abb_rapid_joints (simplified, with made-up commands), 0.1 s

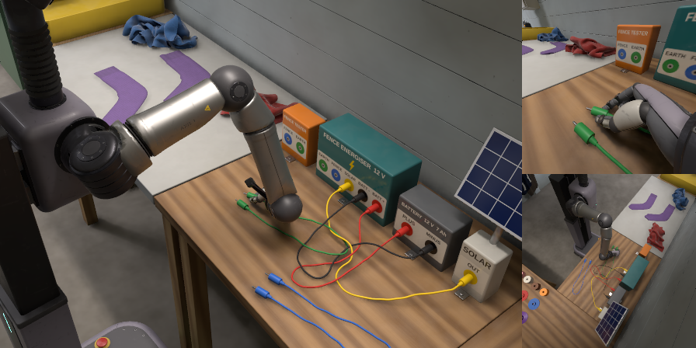R joints 111 5 -24 102 -80 75 77, 444 -147 11, -23 71 -67, 95 30 0, 3, tips 14 28 105, 13 50 106, 5 38 53, -9 35 48. Torso joints 760. Base. Camera -262 -984 974, 51 59 -63, 76 -65 0
MoveAbsJ [110.5,4.8,-23.6,101.9,-79.7,75.3,76.8], v10, fine, tool0;
g_MoveTo 3.1;
Set_thumb [13.5,28.4,104.7];
Set_index [13.2,50.4,105.7];
Set_middle [5.5,37.7,53.0];
Set_ring [-8.7,35.4,47.7];
Set_torso [760.1];
Set_base [0.0,0.0,0.0];

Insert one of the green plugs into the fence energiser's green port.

MoveAbsJ [113.3,4.7,-23.8,104.8,-78.0,74.5,77.4], v150, fine, tool0;
g_MoveTo 0.0;
Set_thumb [15.2,53.4,93.8];
Set_index [17.9,25.2,94.0];
Set_middle [5.5,37.7,52.7];
Set_ring [-8.6,35.5,47.5];
Set_base [0.0,-0.1,0.0];
